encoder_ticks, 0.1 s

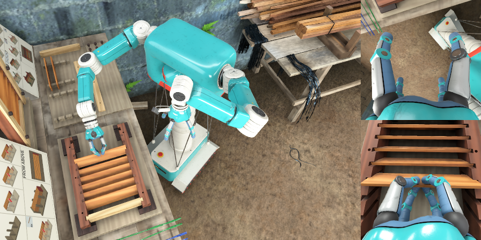R joints 66 37 -58 78 83 -47 121, 611 -52 71, 35 63 -70, 36 -78 -52, 9, tips 0 -11 122, 11 0 123, 0 11 122, -10 0 123. L joints 101 64 -56 99 -66 113 -25, 415 236 343, 0 0 -100, 0 -100 0, 126, tips 0 73 123, 73 0 123, 0 -73 123, -73 0 123. Torso joints 386. Base. Camera 943 583 1253, -49 -32 -81, -61 79 6
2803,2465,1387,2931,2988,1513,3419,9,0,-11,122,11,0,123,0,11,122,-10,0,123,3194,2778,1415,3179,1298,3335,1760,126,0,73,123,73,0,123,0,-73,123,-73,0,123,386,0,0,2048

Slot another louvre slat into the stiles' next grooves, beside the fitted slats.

2802,2454,1385,2916,2987,1516,3413,0,0,-2,117,-1,-2,116,1,1,117,3,-2,116,3194,2778,1415,3179,1298,3335,1760,126,0,73,123,73,0,123,0,-73,123,-73,0,123,386,0,0,2048
